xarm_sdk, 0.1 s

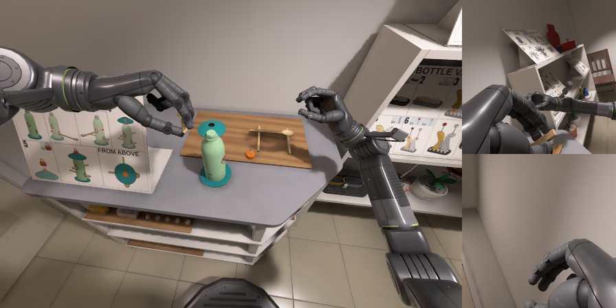R 537 -169 250, -12 99 11, 78 3 63, 17, tips 14 31 124, 23 63 125, 6 64 125, -10 40 66, -22 39 60. L 383 97 306, -10 -66 -75, -42 71 -57, 6, tips 16 -36 124, 23 -57 126, 6 -57 125, -10 -41 58, -22 -41 53. Base. Camera 141 3 508, 66 2 -75, 3 -100 0
right.set_servo_cartesian([536.7, -168.9, 249.7, 80.4, -50.3, -165.6])
right.set_gripper_position(154)
right.move_thumb(14.5, 30.8, 124.4)
right.move_index(23.4, 62.8, 125.2)
right.move_middle(5.9, 63.5, 125.5)
right.move_ring(-9.7, 40.0, 65.8)
right.move_little(-21.6, 39.3, 59.6)
left.set_servo_cartesian([383.1, 96.7, 305.7, -142.6, -20.1, -164.1])
left.set_gripper_position(54)
left.move_thumb(15.7, -35.9, 124.1)
left.move_index(23.5, -57.4, 125.7)
left.move_middle(6.4, -56.6, 125.2)
left.move_ring(-10.2, -41.4, 57.6)
left.move_little(-21.6, -41.0, 52.7)
base.move(0.0, 0.0, 0.0)

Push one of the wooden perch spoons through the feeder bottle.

right.set_servo_cartesian([536.5, -169.2, 249.8, 80.4, -50.2, -165.6])
right.set_gripper_position(156)
right.move_thumb(14.5, 30.9, 124.5)
right.move_index(23.4, 62.7, 125.2)
right.move_middle(5.9, 63.6, 125.5)
right.move_ring(-9.8, 40.6, 65.0)
right.move_little(-21.5, 39.3, 59.7)
left.set_servo_cartesian([395.3, 70.6, 318.4, -135.1, -25.1, -162.5])
left.set_gripper_position(0)
left.move_thumb(15.3, -42.4, 122.0)
left.move_index(22.9, -54.0, 124.6)
left.move_middle(6.1, -52.7, 123.6)
left.move_ring(-10.5, -41.7, 57.2)
left.move_little(-21.1, -41.0, 52.7)
